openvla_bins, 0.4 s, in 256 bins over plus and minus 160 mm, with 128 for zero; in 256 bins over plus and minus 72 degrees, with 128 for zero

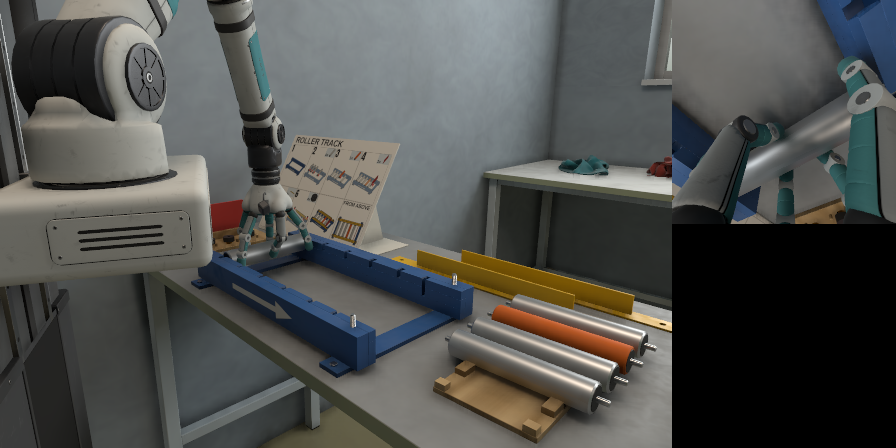R -145 57 1064, 1 97 26, -65 -19 74, 50, tips 0 -13 145, 86 -28 146, 23 37 151, -23 36 150, -86 -28 146. Base. Camera 378, -2 -97 -26

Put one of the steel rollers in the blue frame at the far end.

128 129 128 128 128 128 79 128 112 133 128 128 128 134 141 130 121 143 130 128 128 128 128 128 128
